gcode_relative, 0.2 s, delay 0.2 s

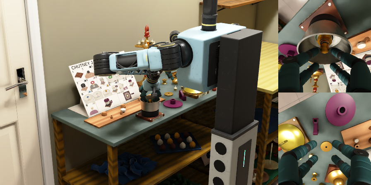R 451 -280 130, 0 0 -100, 38 92 0, 30, tips 18 -23 131, 19 23 131, -19 23 131, -19 -23 132. L 391 -5 104, 40 -30 -87, 60 80 0, 23, tips 19 20 131, 19 -20 131, -19 -20 131, -19 20 131. Base. Camera -919 1446 887, 64 -67 -36, -73 -69 -1

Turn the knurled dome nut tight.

T1 G91 G1 X0.0 Y0.0 Z0.0 A0.0 B0.0 C0.0 S30.0
T2 G91 G1 X0.5 Y-0.2 Z-3.4 A0.0 B0.0 C0.0 S17.4
T2 M100 (thumb) -1.0 -4.7 0.0
T2 M100 (index) 0.0 5.5 -0.2
T2 M100 (middle) 0.0 4.7 -0.1
T2 M100 (ring) 0.0 -3.6 0.0
